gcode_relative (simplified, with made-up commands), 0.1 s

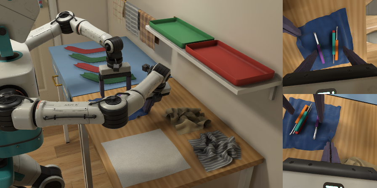R 582 -61 800, 0 47 -88, 100 3 1, 4. L 474 39 820, 0 1 -100, -100 9 0, 104. Base. Camera 96 -1138 1554, 34 80 -50, 92 -39 0

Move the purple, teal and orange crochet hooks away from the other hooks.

T1 G91 G1 X0.0 Y0.0 Z0.0 A0.0 B0.0 C0.0 S5.7
T2 G91 G1 X0.6 Y0.2 Z-1.0 A-0.2 B0.1 C0.0 S104.0
